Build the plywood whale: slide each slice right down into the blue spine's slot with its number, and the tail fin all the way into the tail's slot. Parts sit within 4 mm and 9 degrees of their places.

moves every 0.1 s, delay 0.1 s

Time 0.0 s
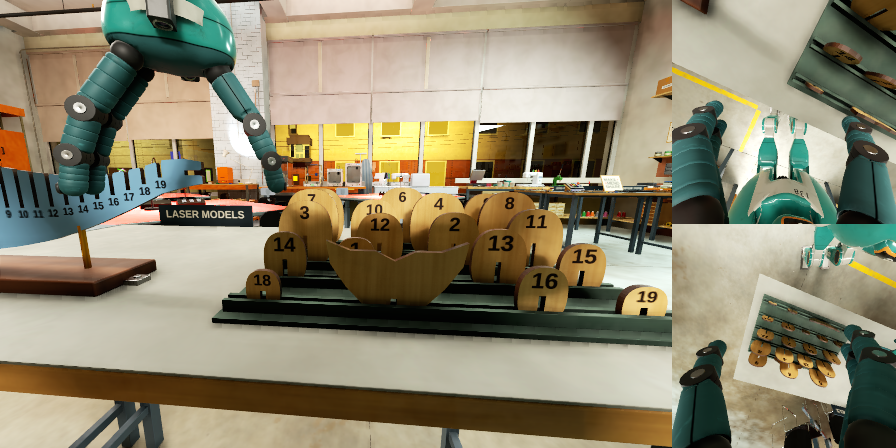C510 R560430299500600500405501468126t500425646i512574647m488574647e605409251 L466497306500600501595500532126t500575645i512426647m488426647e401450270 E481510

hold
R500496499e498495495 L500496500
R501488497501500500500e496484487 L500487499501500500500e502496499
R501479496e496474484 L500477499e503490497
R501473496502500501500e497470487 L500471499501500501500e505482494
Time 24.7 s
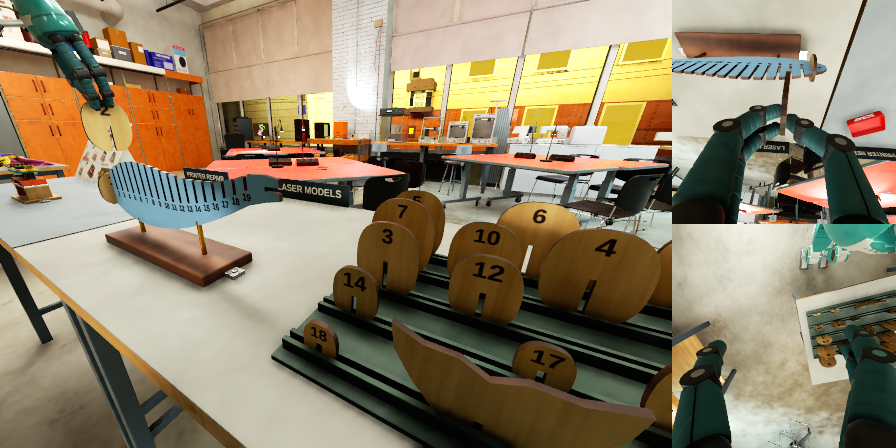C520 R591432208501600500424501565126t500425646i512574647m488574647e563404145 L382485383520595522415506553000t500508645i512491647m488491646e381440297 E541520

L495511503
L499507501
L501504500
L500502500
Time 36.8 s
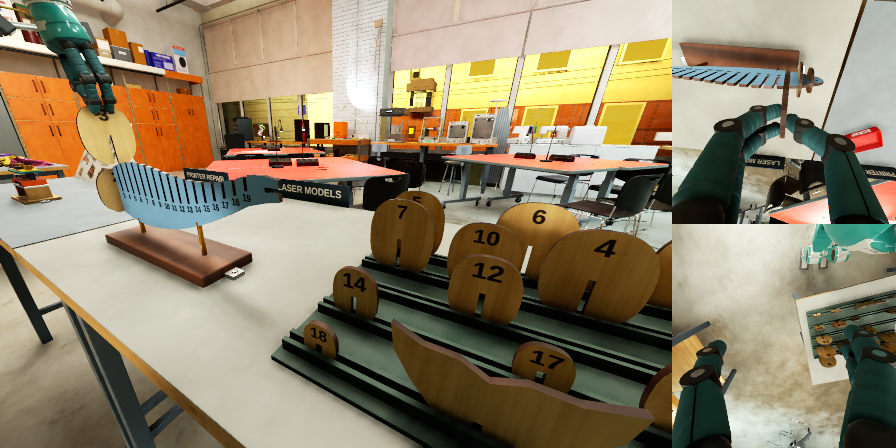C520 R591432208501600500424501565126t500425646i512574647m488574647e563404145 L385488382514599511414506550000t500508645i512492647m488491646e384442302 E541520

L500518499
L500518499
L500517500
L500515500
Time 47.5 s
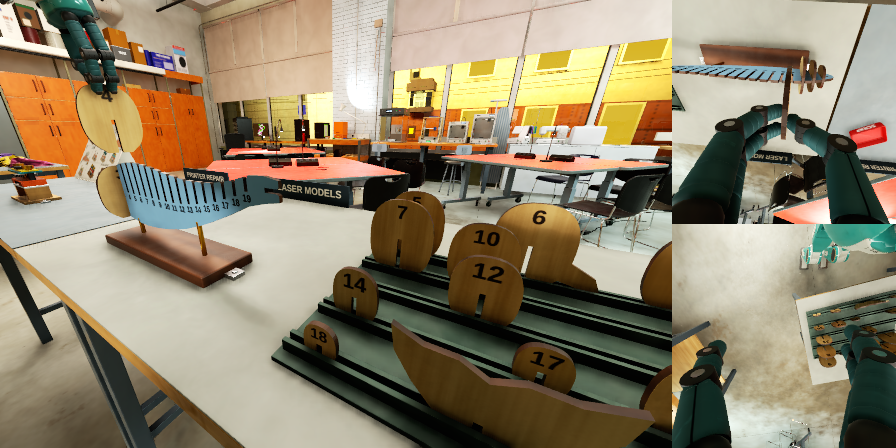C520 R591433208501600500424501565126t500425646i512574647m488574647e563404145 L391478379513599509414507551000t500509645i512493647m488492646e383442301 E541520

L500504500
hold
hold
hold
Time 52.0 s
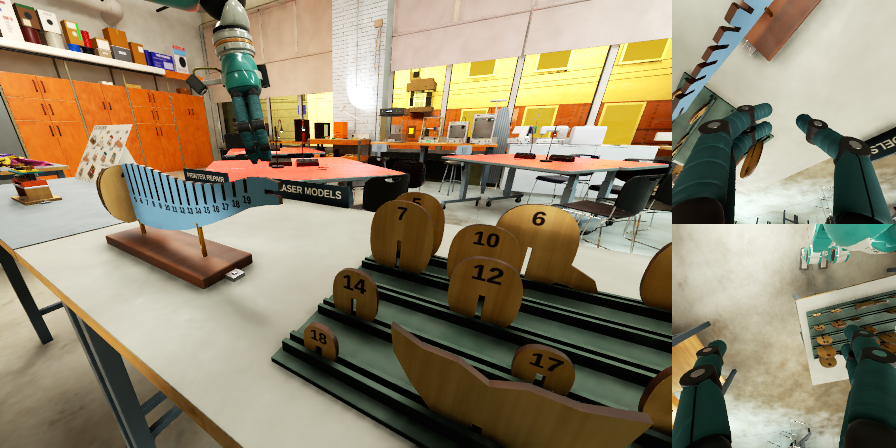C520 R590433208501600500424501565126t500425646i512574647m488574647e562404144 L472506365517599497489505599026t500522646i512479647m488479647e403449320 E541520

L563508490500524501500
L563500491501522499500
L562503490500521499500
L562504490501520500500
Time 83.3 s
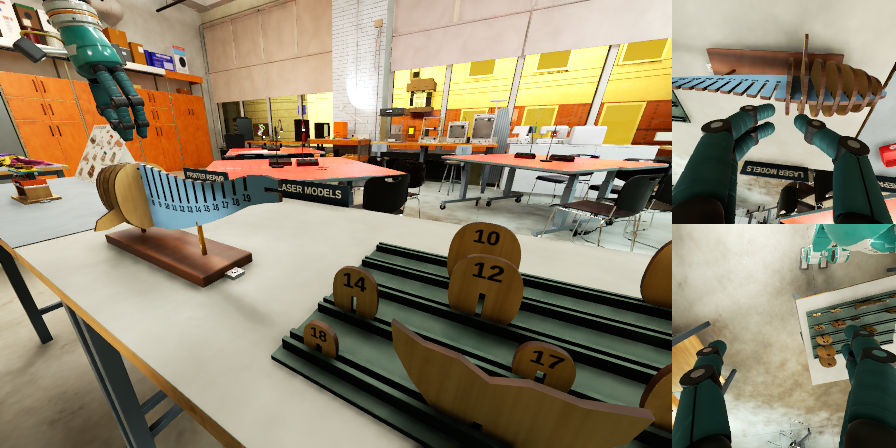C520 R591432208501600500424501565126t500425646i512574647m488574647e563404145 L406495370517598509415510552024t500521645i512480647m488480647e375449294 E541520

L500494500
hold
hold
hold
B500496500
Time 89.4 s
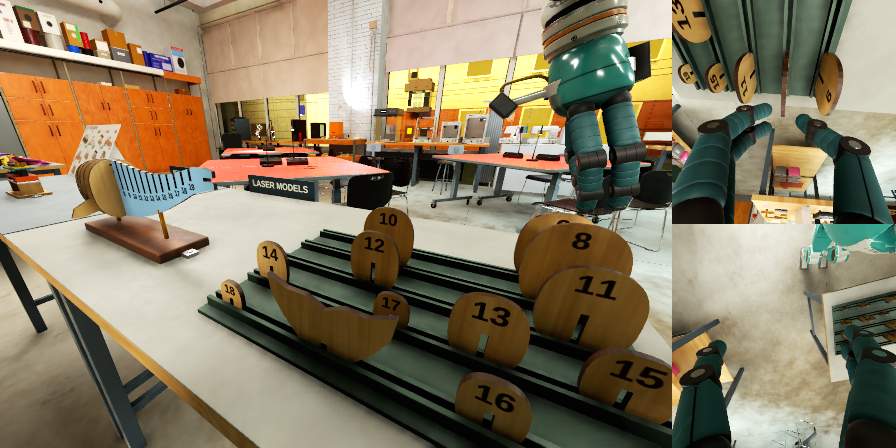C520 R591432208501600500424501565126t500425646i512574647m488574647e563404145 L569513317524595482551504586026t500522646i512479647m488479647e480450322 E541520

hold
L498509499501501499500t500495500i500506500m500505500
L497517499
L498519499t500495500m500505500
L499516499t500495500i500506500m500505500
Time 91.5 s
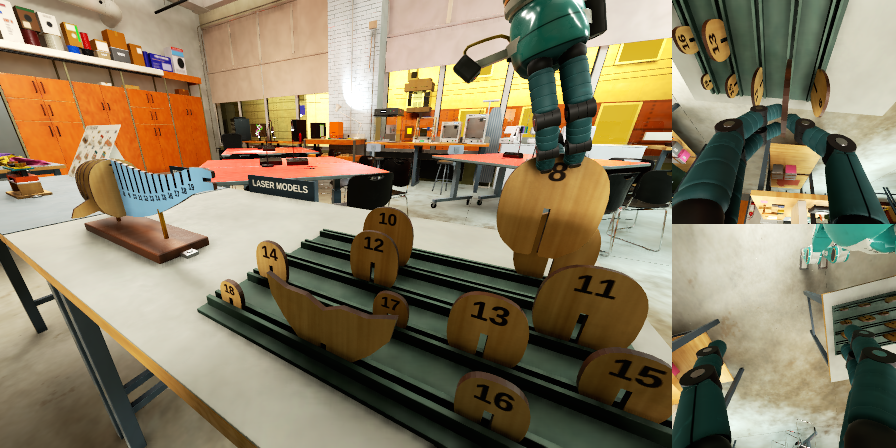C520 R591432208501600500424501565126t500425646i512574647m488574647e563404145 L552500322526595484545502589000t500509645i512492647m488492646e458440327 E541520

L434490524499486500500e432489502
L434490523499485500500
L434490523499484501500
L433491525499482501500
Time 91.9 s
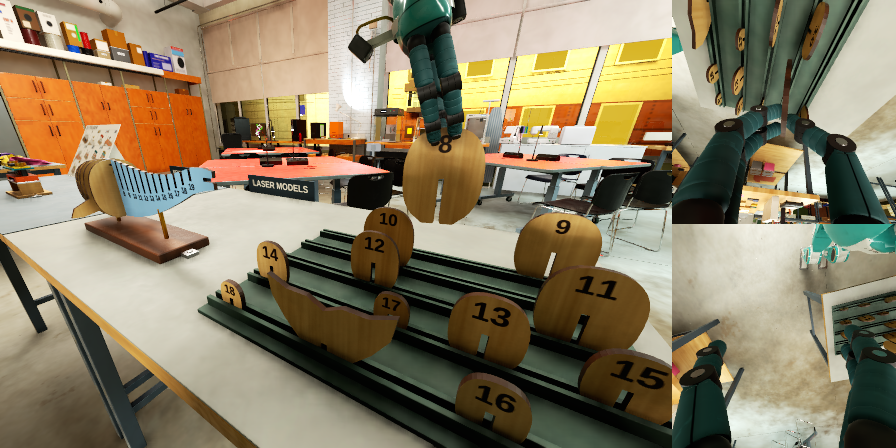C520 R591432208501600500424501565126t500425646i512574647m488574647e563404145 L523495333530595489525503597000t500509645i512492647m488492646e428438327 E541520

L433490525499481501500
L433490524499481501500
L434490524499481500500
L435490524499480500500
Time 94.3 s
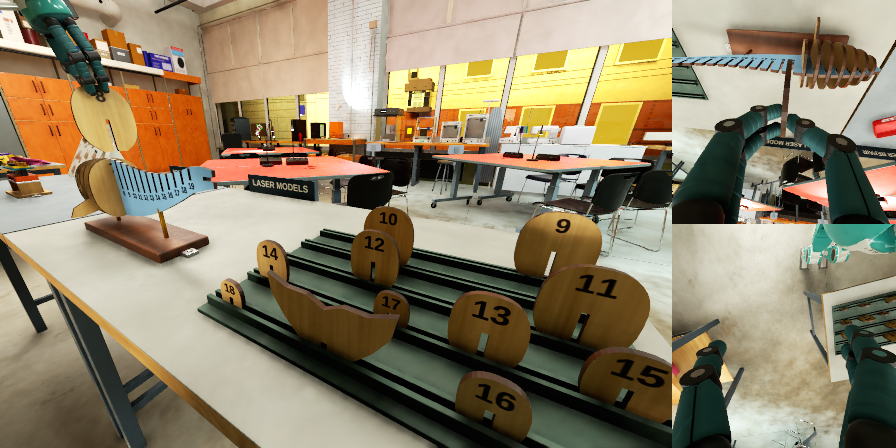C520 R591432208501600500424501565126t500425646i512574647m488574647e563404145 L382477385523595521415509552000t500509645i512492647m488492646e383445303 E541520

hold
hold
hold
L499503499501499501500
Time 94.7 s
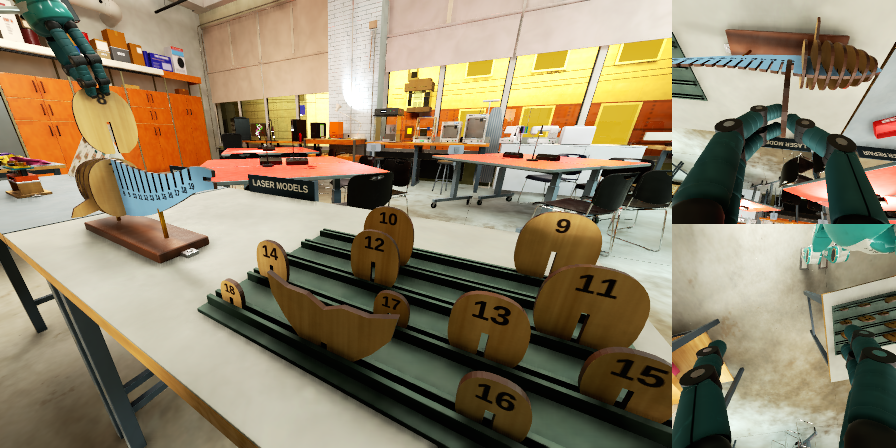C520 R591432208501600500424501565126t500425646i512574647m488574647e563404145 L383478385523595521415509552000t500509645i512492647m488492646e383445303 E541520

L498506498501498502500
L498507498
L500507500
L501512500
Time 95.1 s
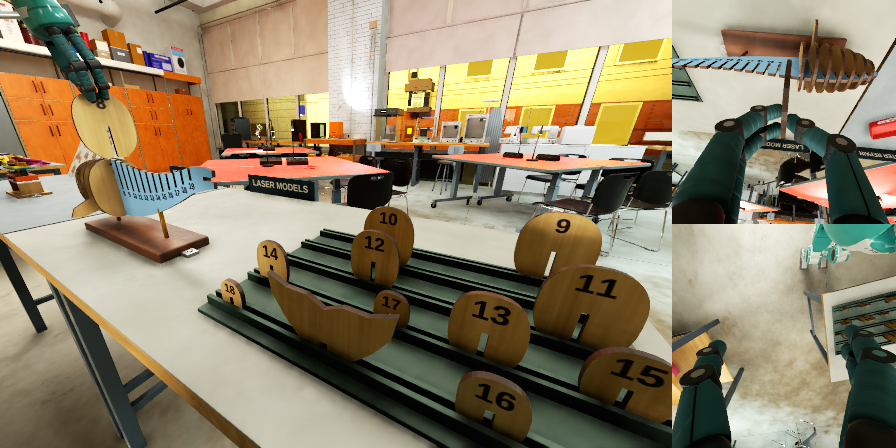C520 R591432208501600500424501565126t500425646i512574647m488574647e563404145 L382481385521595522414507551000t500509645i512492647m488492646e381446301 E541520

L500517500
L499519500
L500520500
L500520500e495506496
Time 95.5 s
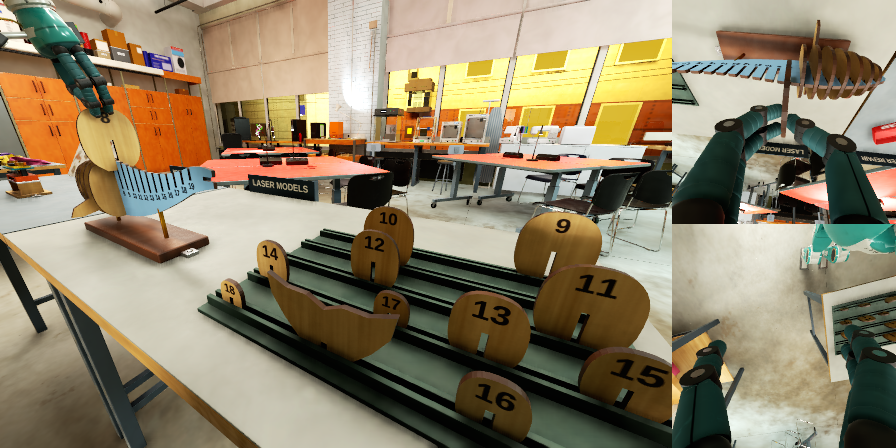C520 R591432208501600500424501565126t500425646i512574647m488574647e563404145 L382489385520595522414507551000t500509645i512492647m488492646e379447299 E541520

L500519500
L500515500
L500513499
L500510500
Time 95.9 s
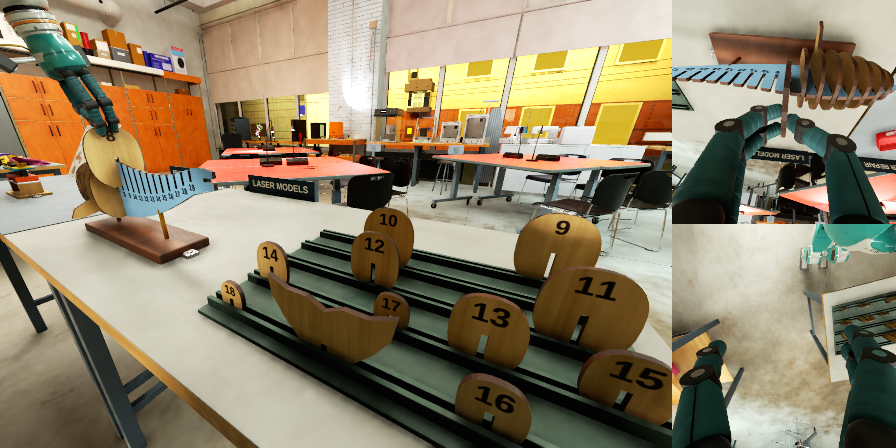C520 R591433208501600500424501565126t500425646i512574647m488574647e563404145 L382496385520595522414507551000t500509645i512492647m488492646e378449298 E541520

L500510500
L500513500
L500515500
L500517500
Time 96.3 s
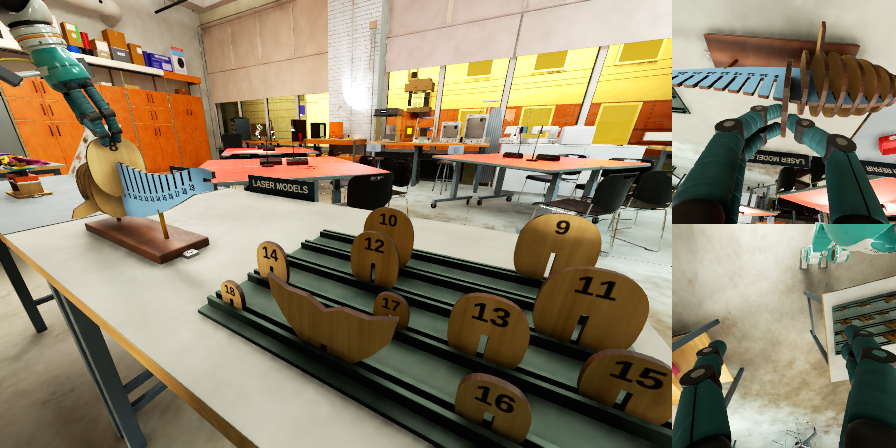C520 R591433208501600500424501565126t500425646i512574647m488574647e563404145 L382502385520595522414507551000t500509645i512492647m488492646e378449297 E541520

L500516500
L500512500
L500507500
hold
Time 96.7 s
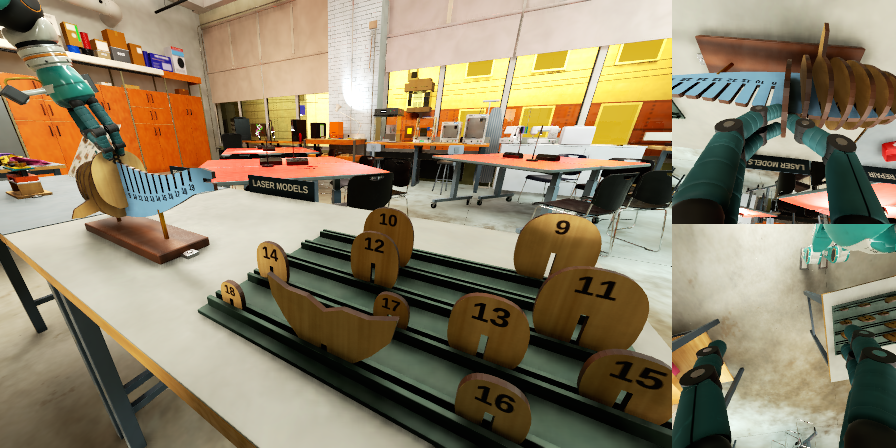C520 R591433208501600500424501565126t500425646i512574647m488574647e563404145 L382507385521595522414507551000t500509645i512492647m488492646e377450297 E541520

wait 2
L500500500t500487494i500511495m500510495
L500501500t500501500i500501500m500501500
Lt500502500i500499500m500499500
L501499500t500503500i500497500m500498500
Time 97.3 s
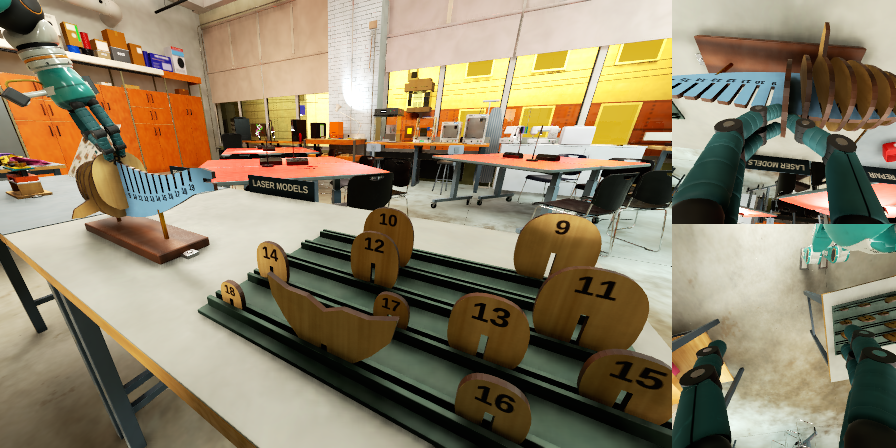C520 R591433208501600500424501565126t500425646i512574647m488574647e563404145 L382508385521595522414507551002t500511646i512491647m488491647e377450297 E541520

L502492499t500503500i500496500m500496500
L505485498500501500500t500507500i500491500m500492500
L519484495500504500500t500512500i500489500m500490500
L535488491500506500500t500510499e495503493
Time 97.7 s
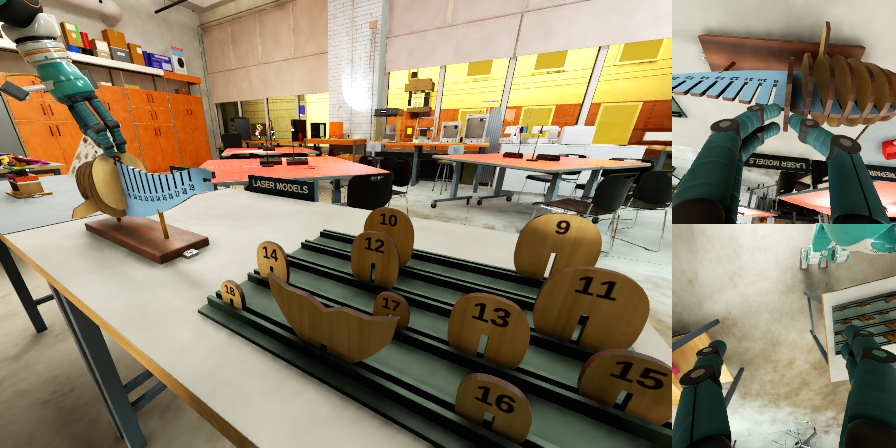C520 R591433208501600500424501565126t500425646i512574647m488574647e563404145 L383504384521595522414507551010t500515646i512488647m488487647e377449297 E541520

L549494487500508500500t500505500m500495500
L558498485500510500500
L561502483500511500500t500499500
L562504483500512500500
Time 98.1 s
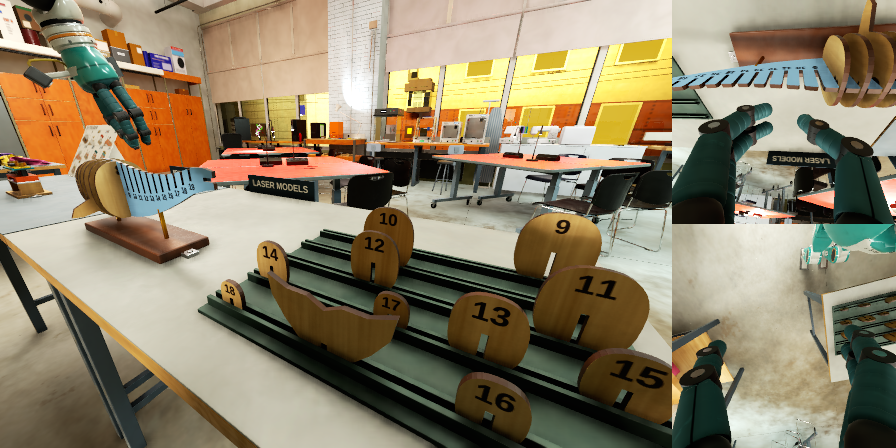C520 R591432208501600500424501565126t500425646i512574647m488574647e563404145 L406501378523595520422506562027t500523646i512479647m488480647e376449294 E541520

L561504484500514499500t500499500e506500509
L561504484500515499500e509500513
L562504484500516500500
L562504483500516500500
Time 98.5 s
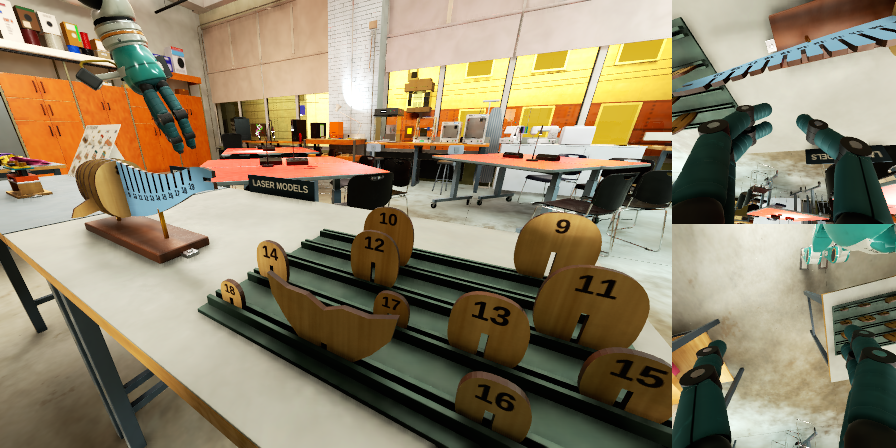C520 R591432208501600500424501565126t500425646i512574647m488574647e563404145 L432502371526595515436505577026t500522645i512479647m488479647e379448299 E541520

L561504483500516499500
L561504484500517499500
L561504484500518500500
L562504484500518500500
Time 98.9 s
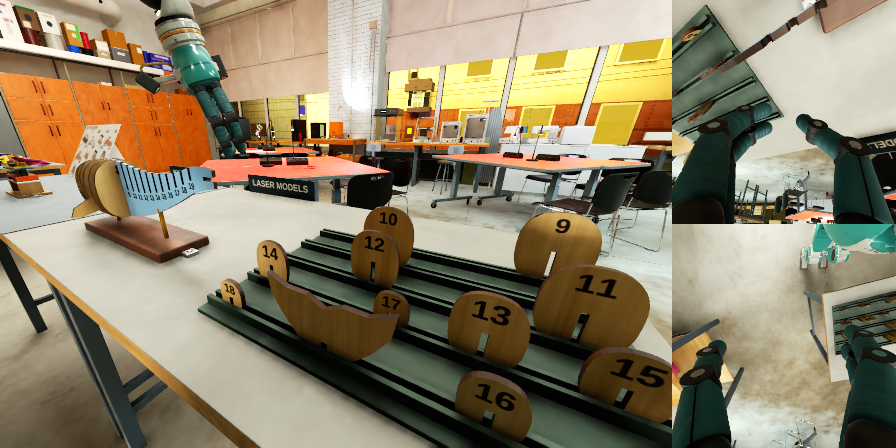C520 R591432208501600500424501565126t500425646i512574647m488574647e563404145 L459504364529595508458505590026t500522646i512479647m488479647e389445309 E541520

L562504484500518499500e536490525
L562504484500518499500
L561502484501517499500
L560505484500517500500
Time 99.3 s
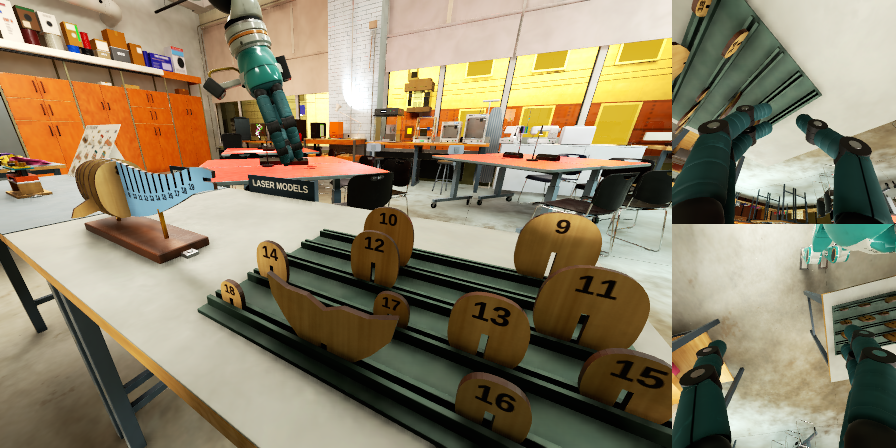C520 R591432208501600500424501565126t500425646i512574647m488574647e563404145 L483506357530595502480505598026t500522646i512479647m488479647e401442317 E541520

L562504484500517500500
L562504484501517500500
L561504484501517499500e554498513
L561503484500516499500
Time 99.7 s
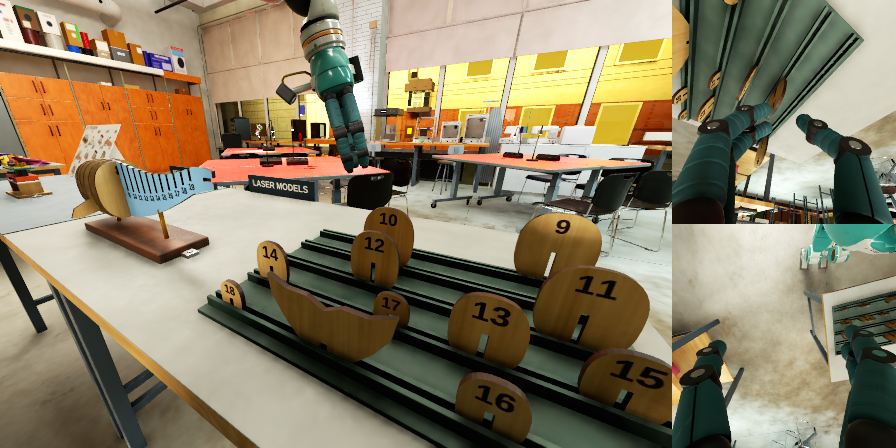C520 R591432208501600500424501565126t500425646i512574647m488574647e563404145 L512508349529595494509504600026t500522646i512479647m488479647e429441328 E541520

L562503484500515500500
L562504484501515500500
L562504484501514499500
L561504484500513499500
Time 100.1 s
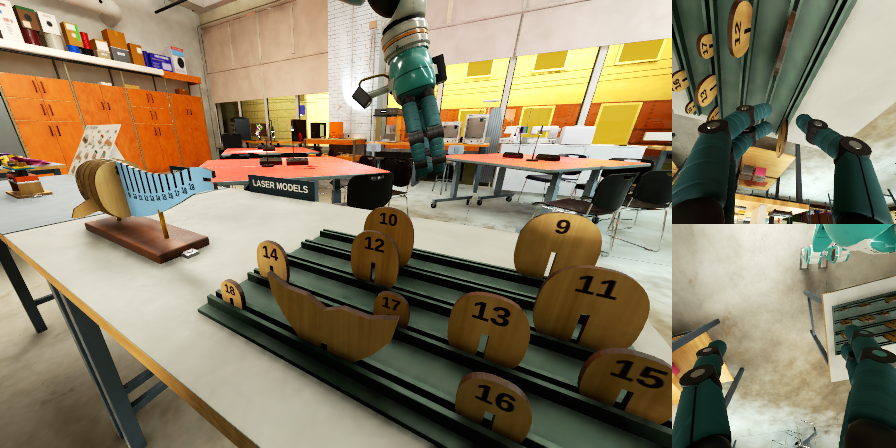C520 R591432208501600500424501565126t500425646i512574647m488574647e563404145 L539509342527596487531504595026t500522646i512479647m488479647e455444329 E541520

L561504483500512500500
L560505484501510500500
L553506486501508499500
L543506489501506499500
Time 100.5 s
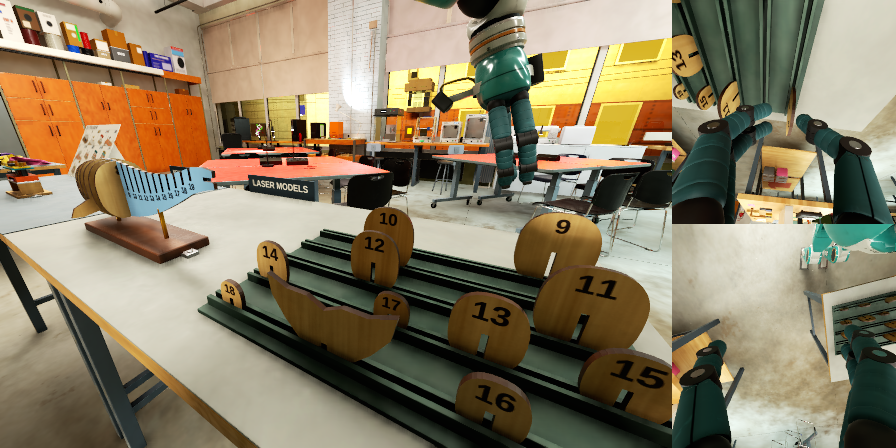C520 R591432208501600500424501565126t500425646i512574647m488574647e563404145 L565511335524596483547504588026t500522646i512479647m488479647e482451322 E541520

L529506493
L517506496500501500500
L507505499
L502504500
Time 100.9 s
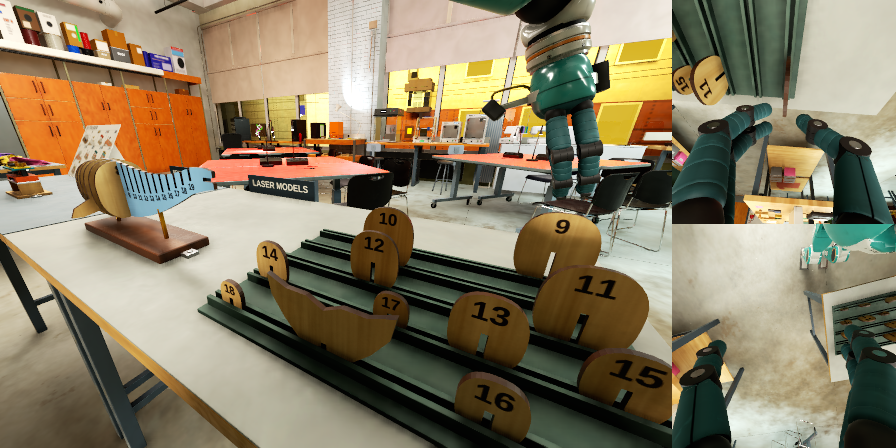C520 R591432208501600500424501565126t500425646i512574647m488574647e563404145 L576514332523596482551504586026t500522646i512479647m488479647e493456315 E541520

hold
L500501500
hold
hold
L499509500501501499500t500495500i500507499m500505500
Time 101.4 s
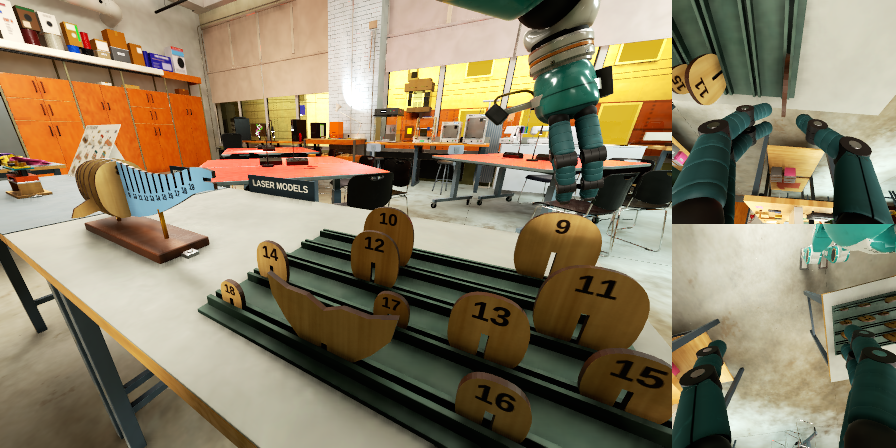C520 R591432208501600500424501565126t500425646i512574647m488574647e563404145 L576515332524596482551504586026t500522646i512479647m488479647e492456315 E541520

L499517499
L499520499500501499500t500495500m500505500
L500516500t500495500i500505500m500505500
L500512500t500495500i500505500m500505500
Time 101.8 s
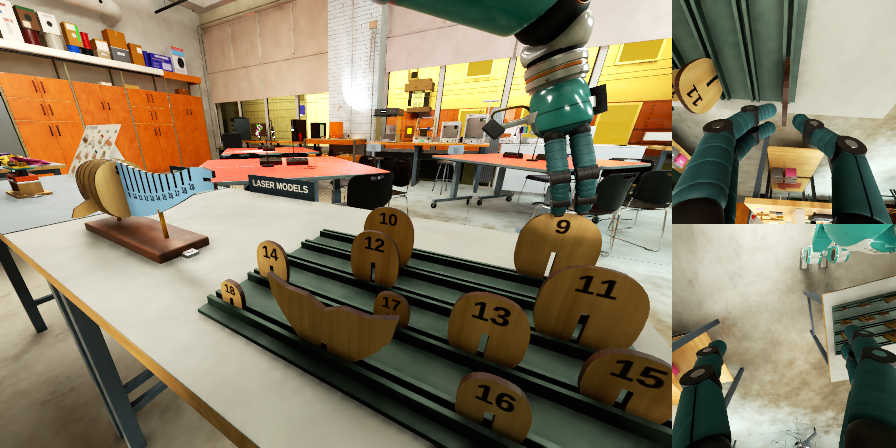C520 R591432208501600500424501565126t500425646i512574647m488574647e563404145 L576521331525595482552503585016t500517646i512485646m488484647e491459317 E541520

L500506500t500495500m500505500
L500503500t500495500i500505500m500505500
Lt500495500i500505500m500505500
Lt500495500i500505500m500505500
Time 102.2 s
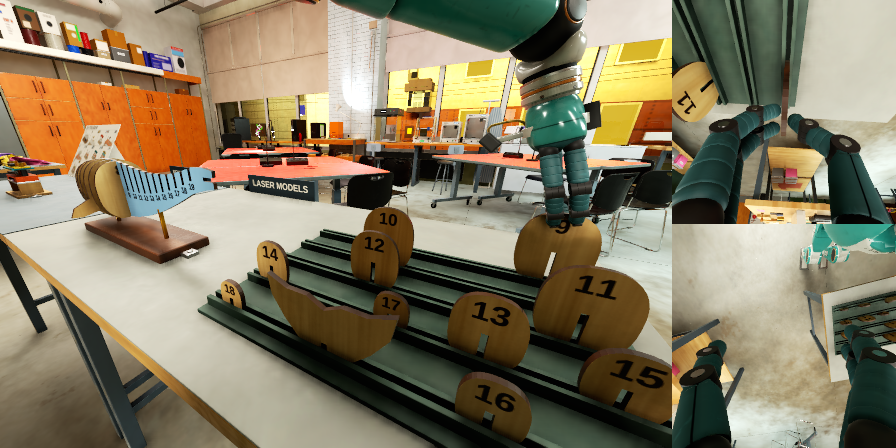C520 R591432208501600500424501565126t500425646i512574647m488574647e563404145 L576524331525595482552502585005t500512646i512490647m488489647e491460317 E541520

Lt500499500i500501500m500501500
L500500500t500490495i500507496m500508496
L500498500t500481489i500515492m500515492
L500491500t500474484i500520489m500520489
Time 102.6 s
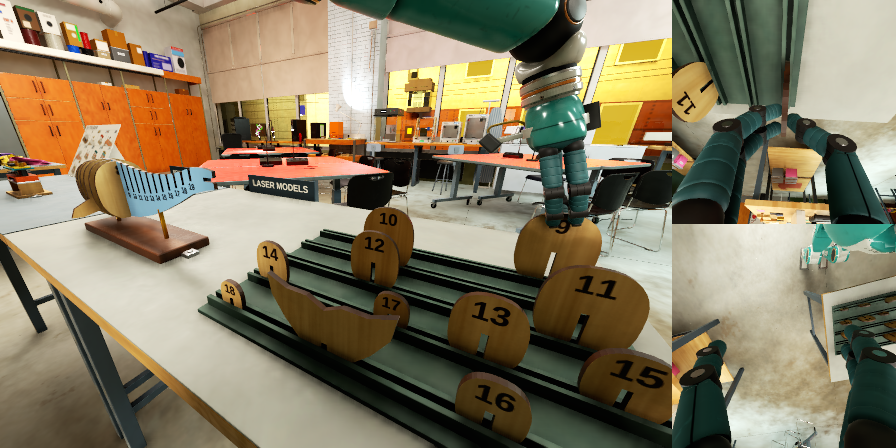C520 R591432208501600500424501565126t500425646i512574647m488574647e563404145 L576524331524595482552503585001t500509645i512491646m488492646e491460317 E541520

L500481500
L498466501500498500500t500476486
L493455502500495500500
L478448506500492500500e473463509
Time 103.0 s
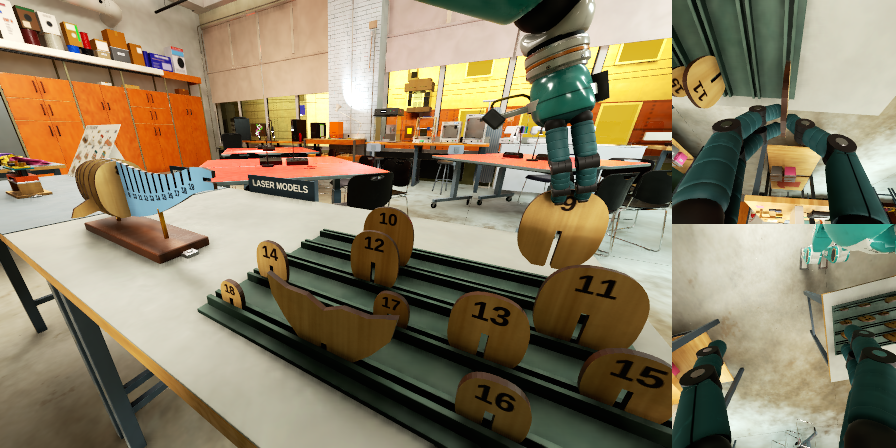C520 R591432208501600500424501565126t500425646i512574647m488574647e563404145 L575510332525595483549502587000t500509645i512492646m488492646e489453317 E541520

L461451510500490500500e456461516
L445462515499488500500e439466520
L436479517499487500500
L431488518499485500500
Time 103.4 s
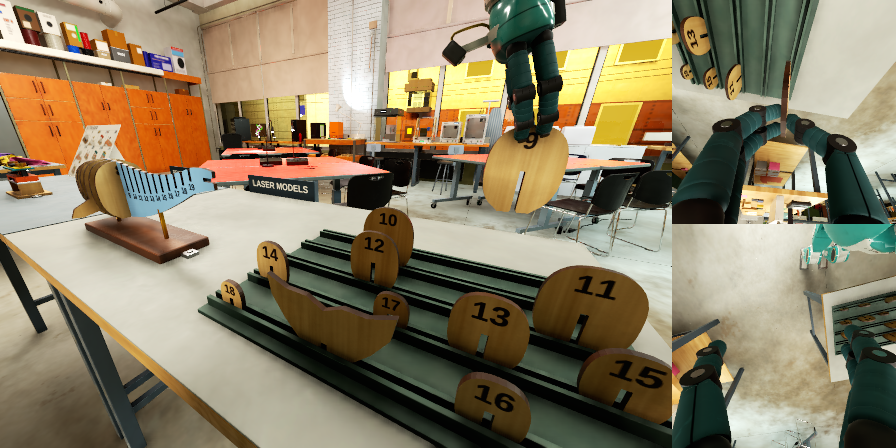C520 R591432208501600500424501565126t500425646i512574647m488574647e563404145 L553495338528595488533502594000t500509645i512492646m488492646e465438325 E541520

L430490518499484500500
L429493517499484501500
L430493517499483501500
L430493518498482501500
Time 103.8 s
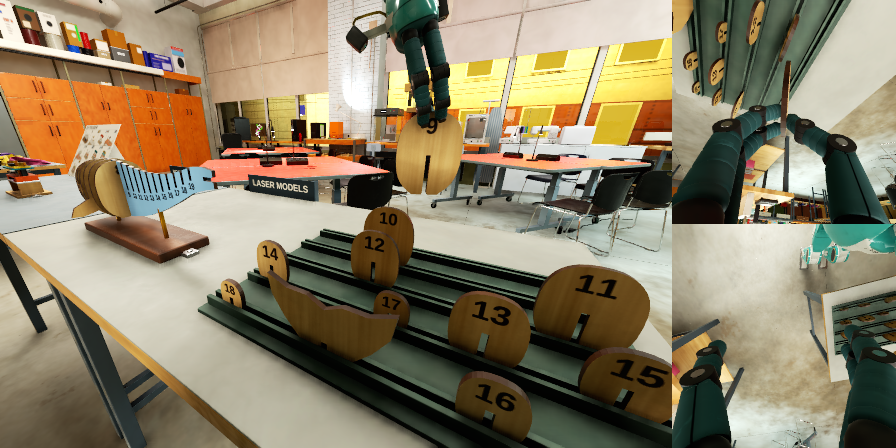C520 R591432208501600500424501565126t500425646i512574647m488574647e563404145 L523491345531595494509503600000t500509645i512492646m488492646e434435326 E541520

L430494519498481501500e439500487
L431493518499481500500e442503482
L431492518500481500500e444507479
L431493518499481501500
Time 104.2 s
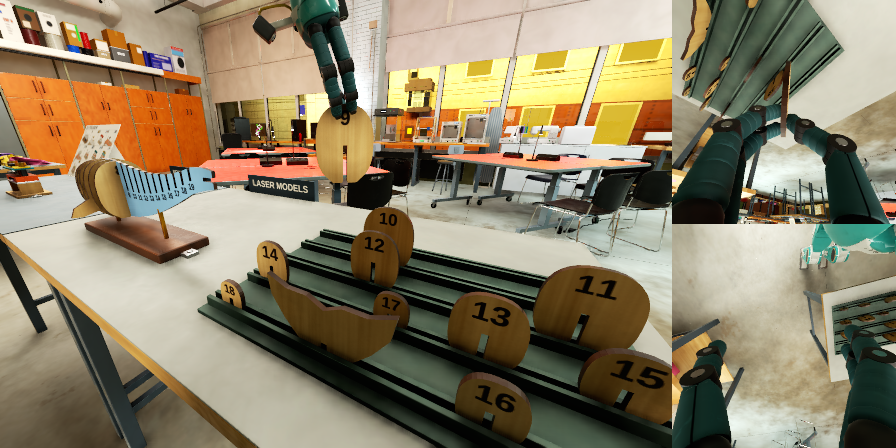C520 R591432208501600500424501565126t500425646i512574647m488574647e563404145 L493488354532595502481505598000t500509645i512492646m488492646e408437319 E541520

L431492518499481501500
L431493518499481501500
L431493518499481500500
L431493518499481501500
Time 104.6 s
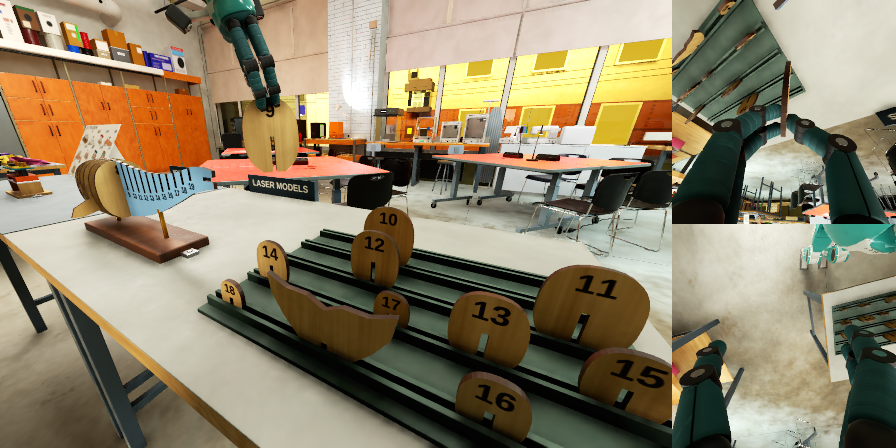C520 R591432208501600500424501565126t500425646i512574647m488574647e563404145 L463485362530595509454506588000t500509645i512492646m488492646e389443309 E541520

L431493518499481501500
L431493519500482501500
L431492519500483500500e483512484
L431493518499485500500
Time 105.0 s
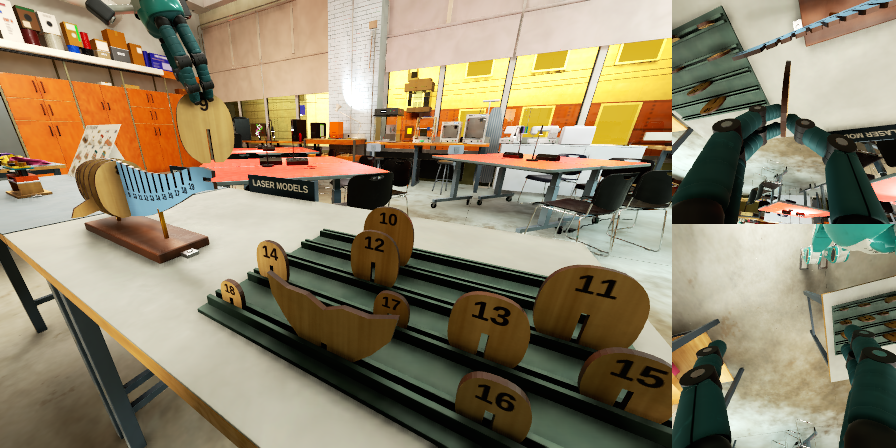C520 R591432208501600500424501565126t500425646i512574647m488574647e563404145 L433482370527595516432507573000t500509645i512492646m488492646e380449300 E541520

L432493518499486501500
L431494518500487501500
L433493519500488501500
L441495516500490501500
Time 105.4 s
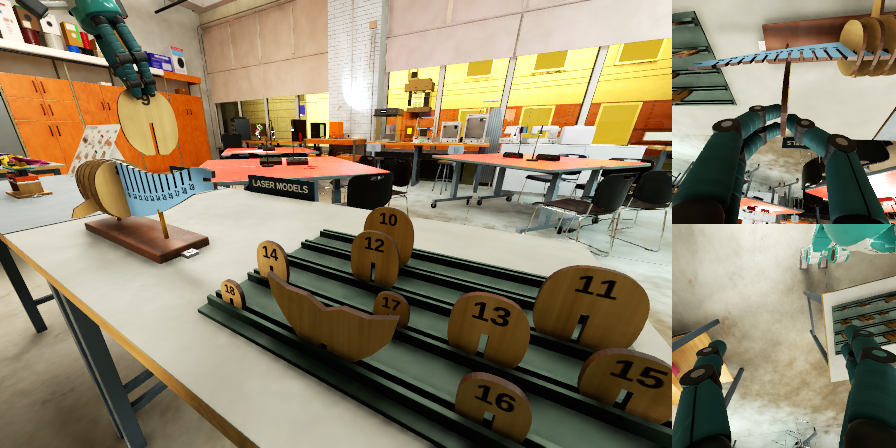C520 R591432208501600500424501565126t500425646i512574647m488574647e563404145 L403479378524595519419508558000t500509645i512492646m488492646e377449297 E541520

L453498513500493501500e505499507
L468501509500496501500
L481503506501498501500
L491505503
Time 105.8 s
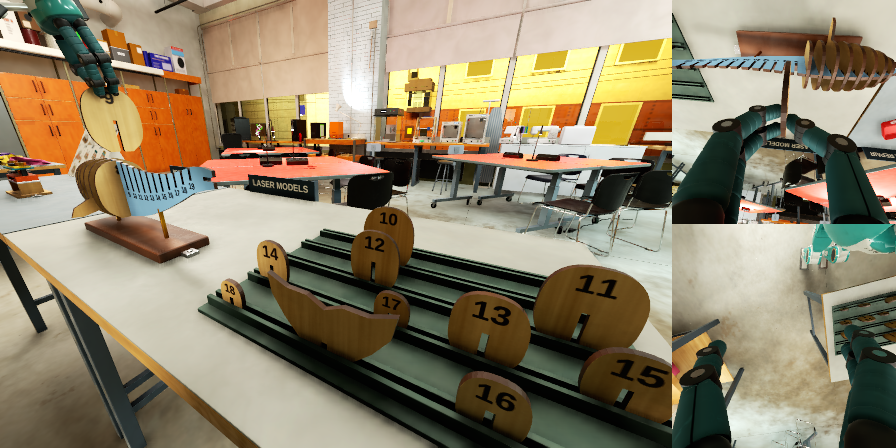C520 R591432208501600500424501565126t500425646i512574647m488574647e563404145 L388479382522595521415508552000t500509645i512492646m488492646e379449299 E541520

L497505501
L500504501
L501502500
L501501500
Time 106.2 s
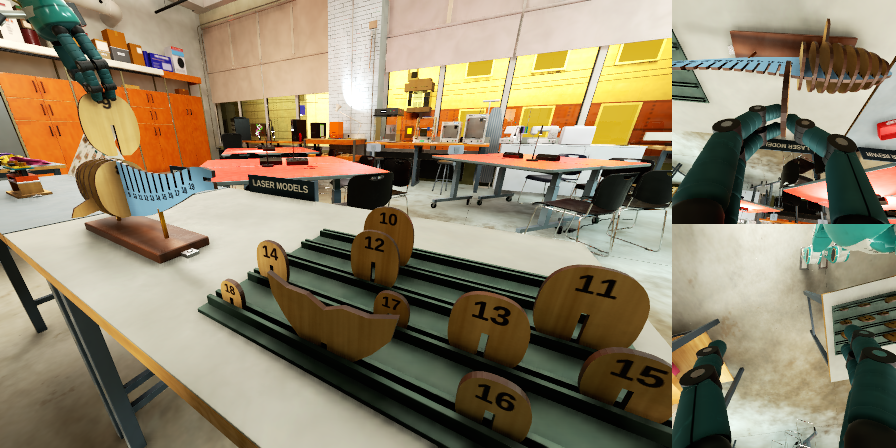C520 R591432208501600500424501565126t500425646i512574647m488574647e563404145 L387481382521595522415507552000t500509645i512492646m488492646e379449299 E541520

hold
hold
L500504499501500500500
L500509499502501500500
L500514499
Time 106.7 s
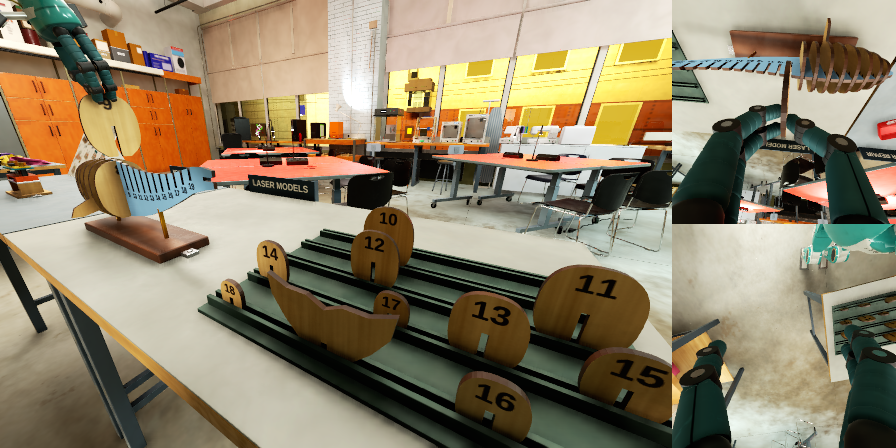C520 R591432208501600500424501565126t500425646i512574647m488574647e563404145 L387482382521595522415507552000t500509645i512492646m488492646e377450297 E541520

L500518499
L500519500
L500519500
L500519500
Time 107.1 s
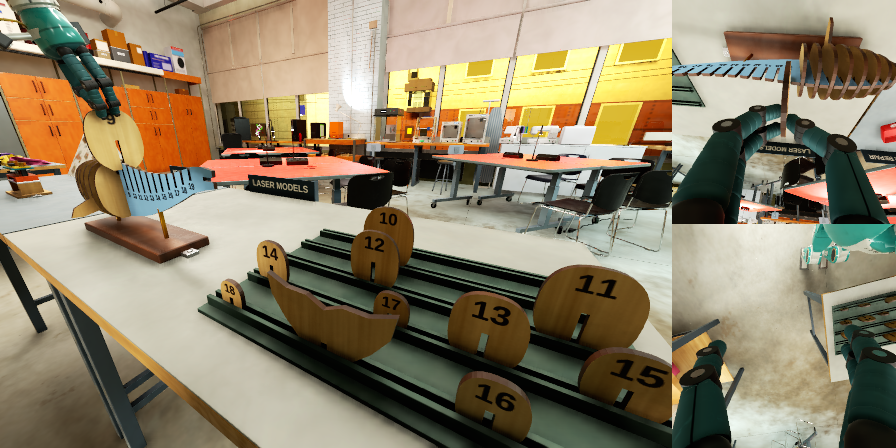C520 R591432208501600500424501565126t500425646i512574647m488574647e563404145 L387490382521595523415506553000t500509645i512492646m488492646e376451295 E541520

L500519500e497506497
L500515500
L500511500
L500511500
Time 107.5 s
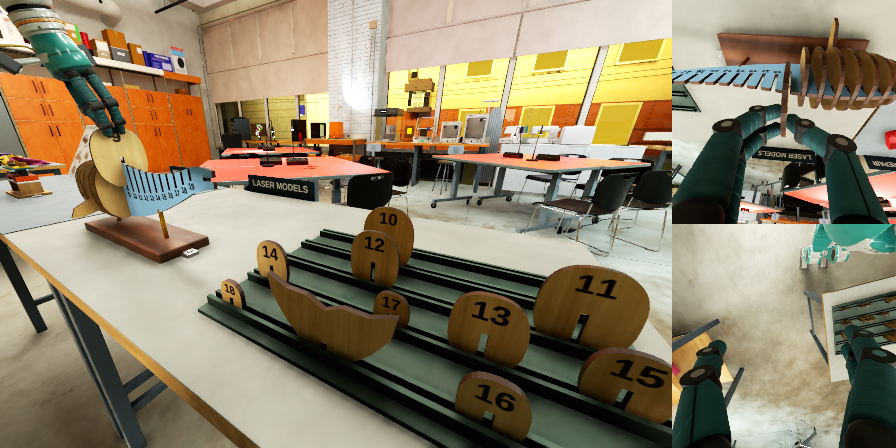C520 R591432208501600500424501565126t500425646i512574647m488574647e563404145 L388497382521595523415506553000t500509645i512492646m488492646e375453294 E541520

L500511500
L500511499
L500512500
L500513500
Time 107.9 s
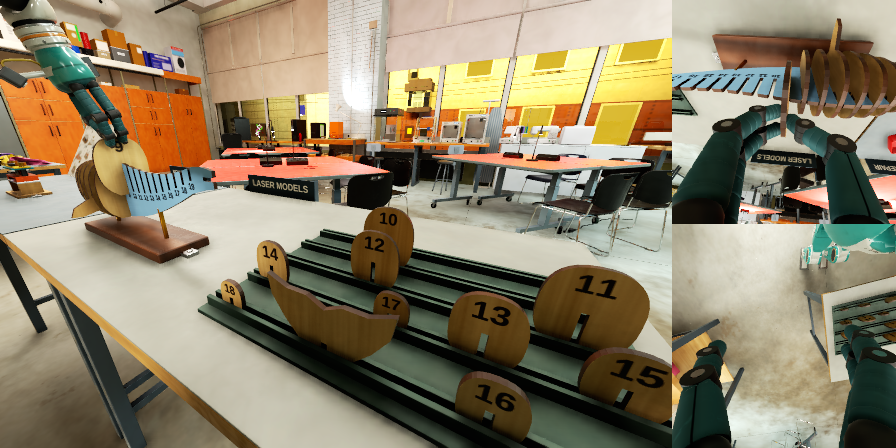C520 R591432208501600500424501565126t500425646i512574647m488574647e563404145 L388502382521595523415506553000t500508645i512492646m488492646e374454294 E541520

L500513500
L500510500
L500506500
hold
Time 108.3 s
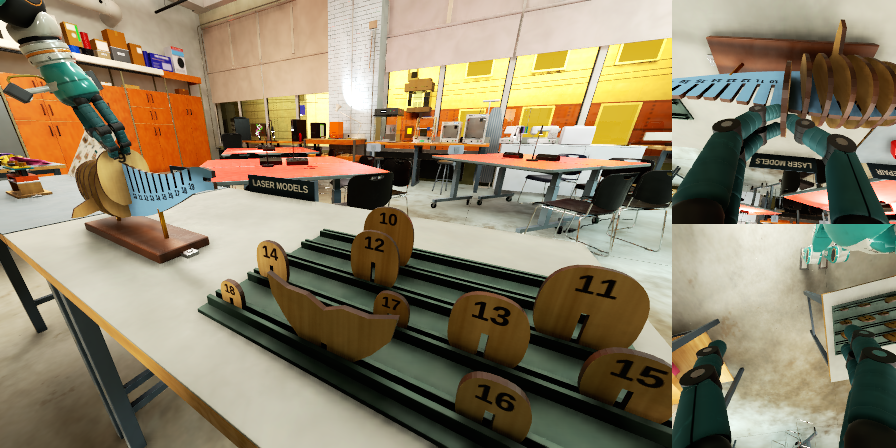C520 R591432208501600500424501565126t500425646i512574647m488574647e563404145 L387507382521595523415506553000t500509645i512492646m488492646e374454293 E541520

hold
hold
L501501500t500488494i500510495m500511495
Lt500501500i500501500m500501500
L500501500t500501500i500498500m500499500
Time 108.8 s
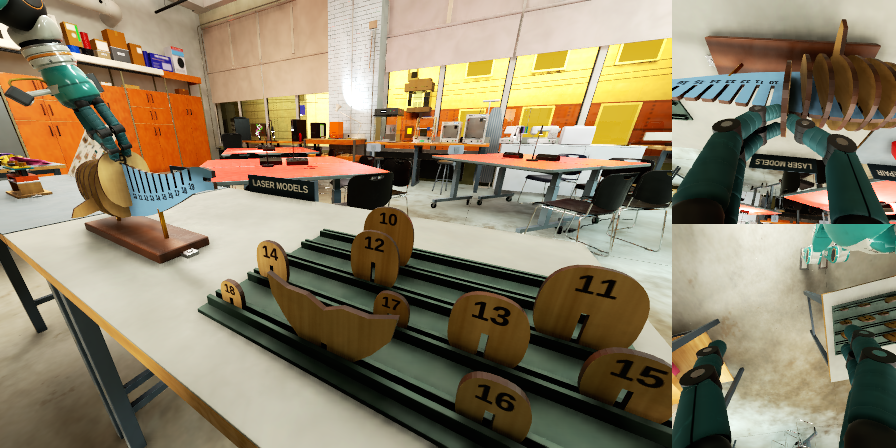C520 R591432208501600500424501565126t500425646i512574647m488574647e563404145 L388507382521595523415506553001t500510645i512491646m488492646e374454294 E541520

L500499500t500502500i500497500m500497500
L502492499500501500500t500502500i500496500m500496500
L507485498500502500500t500508500i500492500m500491500
L521485494500505501500t500511499i500491500m500490500e499502499
